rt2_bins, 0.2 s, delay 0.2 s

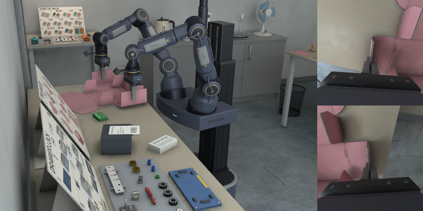R 460 -277 53, 0 0 -100, 0 -100 0, 2. L 463 114 52, 0 -1 -100, -1 -100 1, 2. Base. Camera 1228 1650 659, -48 -80 -35, -86 51 1

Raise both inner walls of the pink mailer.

0 128 134 140 117 128 128 255 128 122 140 139 128 128 255 128 128 128
